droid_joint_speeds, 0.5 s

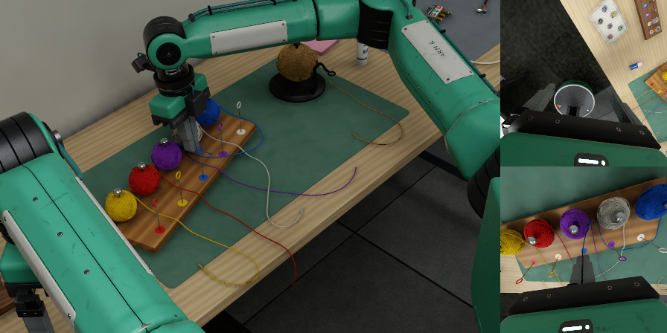R joints 117 69 -118 85 103 -94 44, 563 -546 898, -10 5 -99, -52 -86 1, 1. L joints 122 5 -103 59 -57 98 -127, 649 -17 1110, 0 0 -100, 0 -100 0, 110. Torso joints 488. Camera 395 514 1763, 4 -75 -66, -100 -1 -5

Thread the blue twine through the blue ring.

[0.01, 0.04, 0.01, 0.09, -0.06, 0.03, -0.05, 0.98, 0.00, 0.00, 0.00, 0.00, 0.00, 0.00, 0.00, 0.00, 0.000]
